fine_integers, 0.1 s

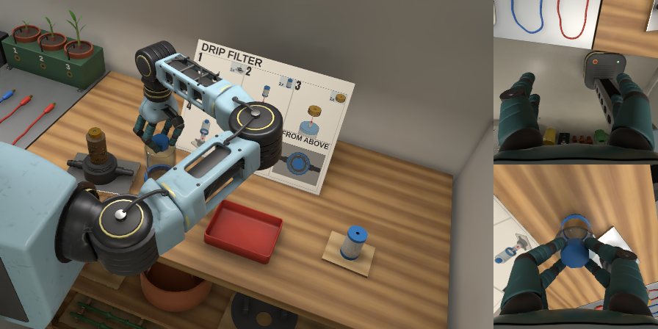R 484 -124 138, 0 -1 -100, -80 60 0, 25, tips 19 -22 130, 19 20 130, -19 20 131, -19 -22 130. L 287 329 234, 0 0 -100, 0 -100 0, 112, tips 19 66 131, 19 -66 131, -19 -66 131, -19 66 131. Base. Camera -304 -441 896, 71 9 -69, 23 -97 11
48448,-12428,13824,13955,-28110,90,2518,1902,-2154,13020,1857,1984,13047,-1857,2048,13064,-1857,-2241,13047,28689,32947,23378,31397,10,-17,11170,1856,6609,13105,1857,-6614,13101,-1857,-6615,13101,-1857,6612,13102,0,0,0

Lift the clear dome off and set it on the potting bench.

48468,-12408,13837,13961,-28109,86,4707,1902,-3312,13019,1857,3301,13049,-1857,3310,13063,-1857,-3296,13046,28706,32954,23369,31402,9,-26,11170,1856,6609,13105,1857,-6614,13101,-1857,-6615,13101,-1857,6612,13102,-8,-11,0
